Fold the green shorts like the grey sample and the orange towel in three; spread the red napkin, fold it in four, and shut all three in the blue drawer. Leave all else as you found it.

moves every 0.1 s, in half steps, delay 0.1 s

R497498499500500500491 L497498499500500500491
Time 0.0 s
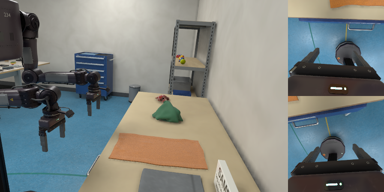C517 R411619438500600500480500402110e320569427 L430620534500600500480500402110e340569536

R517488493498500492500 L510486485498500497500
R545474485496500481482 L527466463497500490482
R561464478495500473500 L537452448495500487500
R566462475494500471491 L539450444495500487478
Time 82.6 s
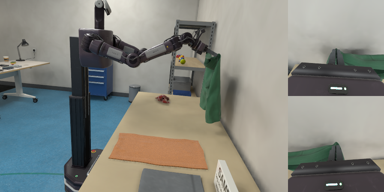C517 R617525566590541487486500401002e484540570 L629525646590541487486500401004e499540678

hold
hold
hold
hold
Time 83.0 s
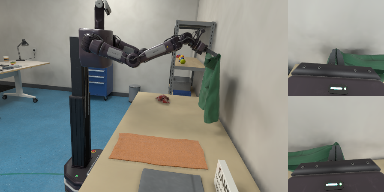C517 R617525566590541487486500401002e484540570 L629525646590541487486500401004e499540678

hold
hold
hold
hold
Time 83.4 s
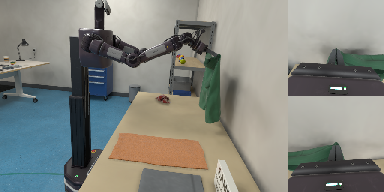C517 R617525566590541487486500401002e484540570 L629525646590541487486500401004e499540678

hold
hold
hold
hold
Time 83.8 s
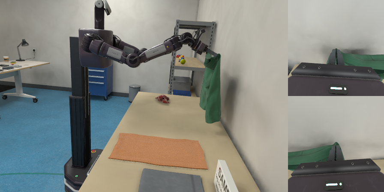C517 R617525566590541487486500401002e484540570 L629525646590541487486500401004e499540678

hold
hold
hold
hold
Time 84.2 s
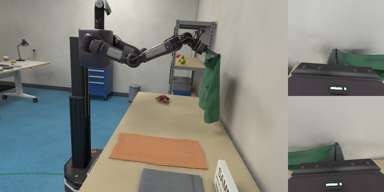C517 R617525566590541487486500401002e484540570 L629525646590541487486500401004e499540678

hold
hold
hold
hold
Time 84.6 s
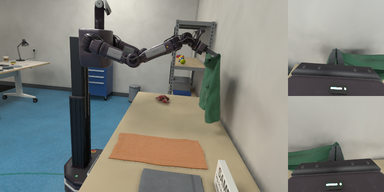C517 R617525566590541487486500401002e484540570 L629525646590541487486500401004e499540678

R486514499500502500500 L485516502501498502500
R476532498501504502500 L473532502499496503500
R470542497500504504500 L469540502499496503500
R468540498500504504500 L469538502502496503500
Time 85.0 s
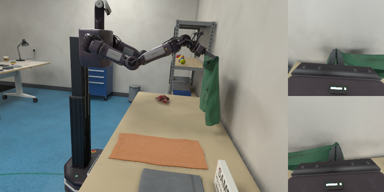C517 R614530565590542486485500401002e483544569 L626530646590542489488500401004e498544678

R468540500502504503500 L467540503502496503500
R466540501500504504500 L464540505500496504500
R463540501501504506500 L461540504500496504500
R462540502501502506500 L461540504501498506500
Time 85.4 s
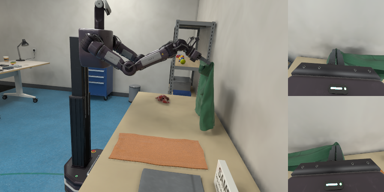C517 R608539565587546484482500402002e479554568 L619539647589546492491500400004e494553680

R459542505501500506500 L459542505500500507500
R456542505501500506500 L456540505500500507500
R455542506501500509500 L455542506501500509500
R452542505501500509500 L453542507502500508500
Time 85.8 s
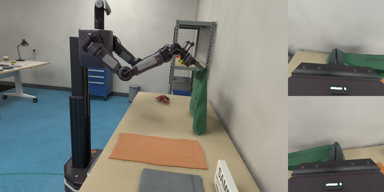C517 R599549566585550484481500402002e473563567 L610549648586550492491500400004e489562683

R452542505501500506500 L451544508501500506500
R450544506501500506500 L448544507500500507500
R447544508502500508500 L447542508501500509500
R446544506502502508500 L447542508501500509500
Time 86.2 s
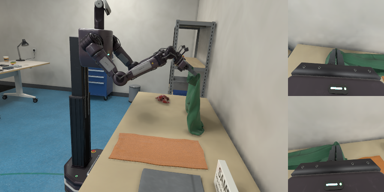C517 R589559568582555485482500402002e465571566 L599559649583556493491500400004e482571686

R446542506502502508500 L447544508500500507500
R445544509501500509500 L445544509501500506500
R445544509500500507500 L445544509502500508500
R444544507501500506500 L445544509501500509500
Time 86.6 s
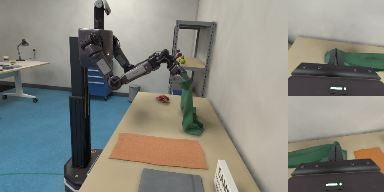C517 R577569569578561485481500402002e456579565 L588569651579560493491500400004e474579690

R444542507502500508500 L444544507501500509500
R444544507502500508500 L444544507501500506500
R445544509500500507500 L447544508501498506500
R445544509500500507500 L447544508501498509500
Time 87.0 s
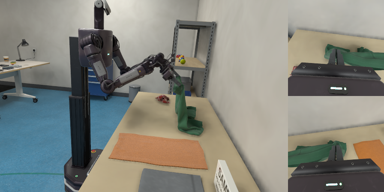C517 R565579571575565486482500402002e446585564 L576579653576565493491500400004e464584694

R447544508502500508500 L447544508501500509500
R448544507502500508500 L447544508500500507500
R448544507502502508500 L448544507500500507500
R448546507502502508500 L448544507502500508500
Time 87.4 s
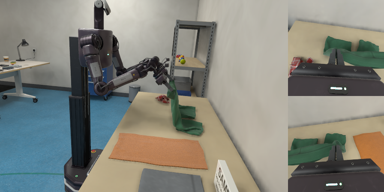C517 R553589573571570487482500402002e435589562 L564590654572570494492499400004e455588699

R448546507501500509500 L448544507502500508500
R448546507501500509500 L448546507501500509500
R448546507501500506500 L448546507501500509500
R448546507501500506500 L448546507500500507500
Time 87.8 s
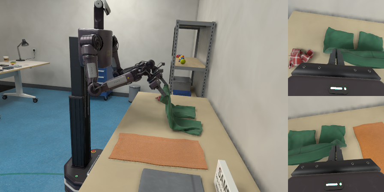C517 R542600574566574487481500402002e425591560 L553600656567574494491500400004e446590704

R448546507501500509500 L448546507501500506500
R448546507501500509500 L448548507502500508500
R448546507502500508500 L448548507501500509500
R448546507502500508500 L449546509501500509500
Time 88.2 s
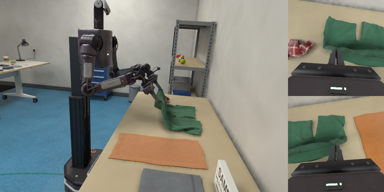C517 R531611576561578488481500402002e415591558 L542611657562578495491500400004e437591709

R448546507502500508500 L448544507501500509500
R448546507501500509500 L448544507501500509500
R448544507501500509500 L448546507502500508500
R446544506502500508500 L446544506501500506500
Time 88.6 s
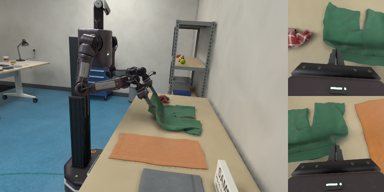C517 R520621578556582489482500402002e405590557 L531621659557582495491500400004e428590712

R447544508502500508500 L446542506500500507500
R447542508501500506500 L447542508501500509500
R444540507500500507500 L447542508501500509500
R444540507501500509500 L444540507501500509500
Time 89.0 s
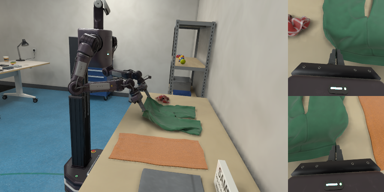C517 R508631579552585491482500402002e395588556 L519631661552585495491500400004e420588717

R446538506501500506500 L444538507501500506500
R445536509502500503500 L444536507500500504500
R442536508500500504500 L442536508500500504500
R442534508500500504500 L442534508500500504500
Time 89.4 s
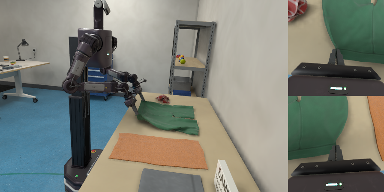C517 R496640581548588491482500402002e387585553 L507640662548588496491500400004e413585721

R442534508500500504500e474480483 L442534508500500504500e483482526
R442534508501502506500e474480483 L441534507500500504500e485482525
R441532507e474480487 L442532508500500504500e481482518
R444528507500500504500 L444530507500500504500e480484514
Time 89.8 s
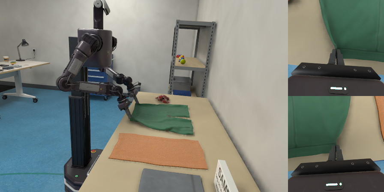C517 R483648583544589492481500402002e381581550 L494648664545589496491500400004e408581726

R464518505 L464518505e488492507
Le496498500
hold
hold
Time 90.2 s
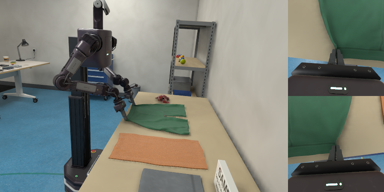C517 R477651583543590492481500402002e378578548 L488651665544590496491500400004e405579728

hold
hold
L499498498
R500500500
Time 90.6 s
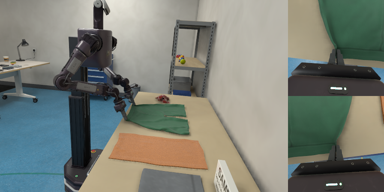C517 R477651583543590492481500402002e378578549 L488651665544590496491500400004e405579728

L500500500
L500500500
hold
hold
R497502499
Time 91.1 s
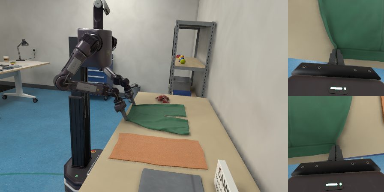C517 R478651583543590492481500402002e378578549 L489651664544590496491500400004e405579728

R499506498500500500510
R498504497
R499500494500500500522
R498500492
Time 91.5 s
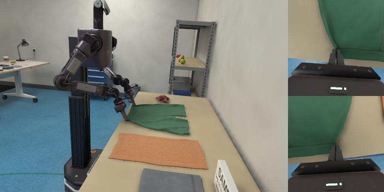C517 R477652583543590492481500402002e378578549 L489651664544590496491500400004e405579728

R497500490502500499533
R497498488
R497494488500500500508
R496482489
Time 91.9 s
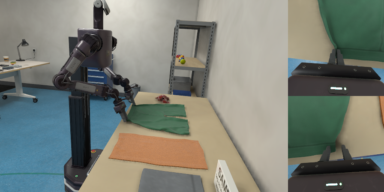C517 R477652581543590492481501402037e376577549 L489651664544590496491500400004e405579728

R495468491500500500504
R499454494
R500444496
R502444496498502497500
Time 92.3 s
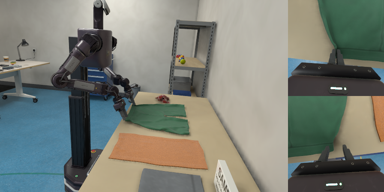C517 R477646579543590492481500402044e374575547 L489651664544590496491500400004e405579728

R507450496497506495500
R512454497497508495500
R519454496499508494503
R525454495499506494500
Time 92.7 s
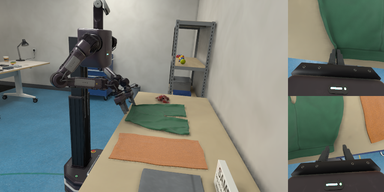C517 R479634578545589489478500403044e377574541 L489651664544590496491500400004e405579728

R532452495499506494500
R538454494497508495500
R544454495497508495500
R552454493499508494500
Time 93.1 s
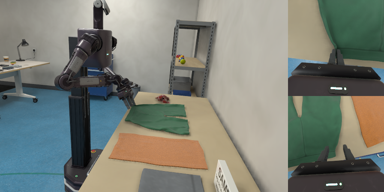C517 R486624577548586486472500404047e389575535 L489651664544590496491500400004e405579728

R554454494500506496500
R558454496500506496500
R564454495499508494500
R570454493497508495500
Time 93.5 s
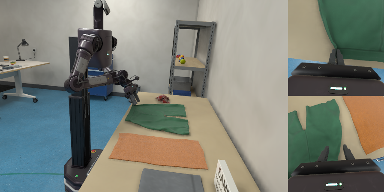C517 R498614575551584482467500406047e403578532 L489651664544590496491500400004e405579728

R578454494497506495503
R580454495499506494500
R583456495499506494500
R589454497498506492500
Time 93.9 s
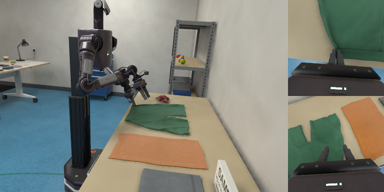C517 R516604574553582478462500408050e419581536 L489651664544590496491500400004e405579728

R584458497499506494500
R552474497500504496500
hold
R496498500
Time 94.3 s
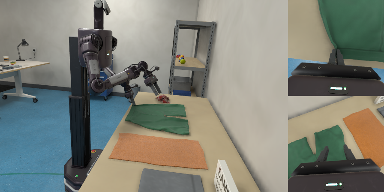C517 R533596573555580475458500409050e433582543 L489651664543590496491500400004e405579728

hold
hold
hold
R500500500
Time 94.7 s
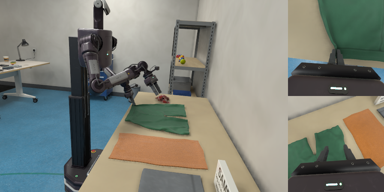C517 R532596573555579475458501409050e433582543 L489651664544590496491500400004e405579728

hold
hold
hold
hold
B500500501
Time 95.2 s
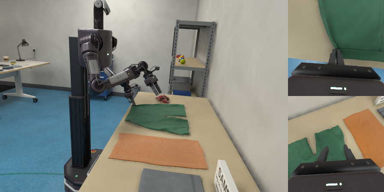C517 R533596573555579475458501409050e433582543 L489651664544590496491500400004e405579728

B500499502
L499500498500502500500 B501498504
B501497505
L499498498500502500500 B501497506
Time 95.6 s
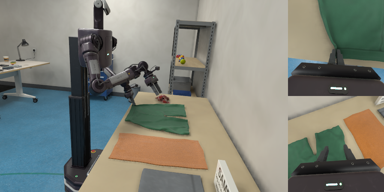C517 R533596573556579475459500409050e433582543 L489651664543590496491500400004e404579728

L499498498500504500500 B502497507
B502496508
R498500501 L500500500500504500500 B502495509
L501498497 B502495510
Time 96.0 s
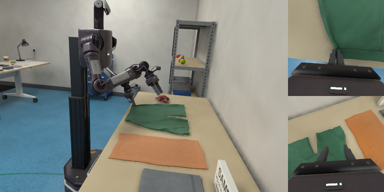C517 R535596575556579477461500408050e436582542 L489651664543590496491500400004e403579726

L498498497500504500500 B502495511
L501498497500506500500 B503494512
L500500500500506500500 B503493513
L501500497500506500500 B503493514
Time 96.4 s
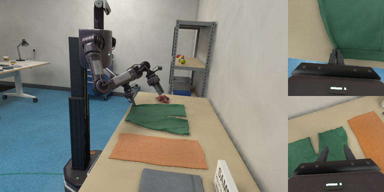C517 R538596577557579479464500407050e440582540 L489651664543590496491500400004e400578724

L500498496500506500500 B503492515
L501498497500506500500 B504492516
L501500497500506500500 B504492517
L501500497500508500500 B504491518
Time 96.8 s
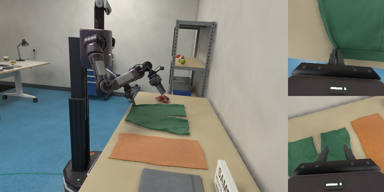C517 R542596580558579481469501405050e445582539 L489651664543590496491500400004e397578720

L501498497500508500500 B504491519
L500498496499508498500 B504491520
L500498496499508498500 B504490520
L501500497500508500500 B504489520
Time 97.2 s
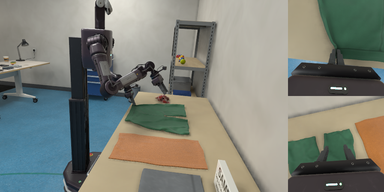C517 R546596584559579485475500403050e452582537 L489651665544590496491500400004e393578716

L501500495500508500500 B505489521
L501498495500510500500 B505489522
L501498497500510500500 B505489522
L501500497500508500500 B505489522
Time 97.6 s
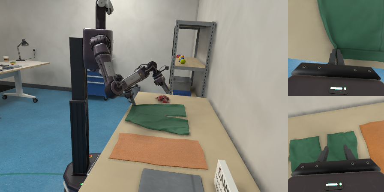C517 R551596588560579489481500402050e460582535 L489651664543590496491500400004e389578710

L500500496500508500500 B505489523
L502498496500510500500 B505489524
L502498496500510500500 B505488524
L501500495500510500500 B505488524
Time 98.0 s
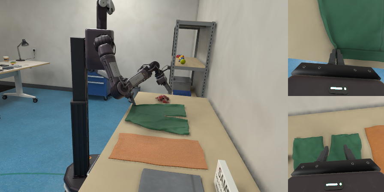C517 R556596594560579493488500401050e469582535 L489651665543590496491500400004e386578703

L501500495502510499500 B505488524
L501498495500510500500 B505488524
L501498497500510500500 B506488524
L500500496500510500500 B506488525
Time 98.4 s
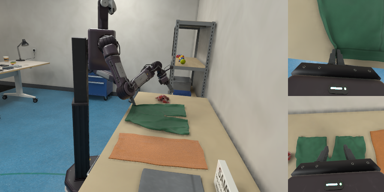C517 R560596600561579498496500400050e478582534 L489651664543590496491500400004e383578696

L502500496500510500500 B505488525
L502498496500510500500 B505488524
L501498495500510500500 B505488523
L501498495500510500500 B505488524
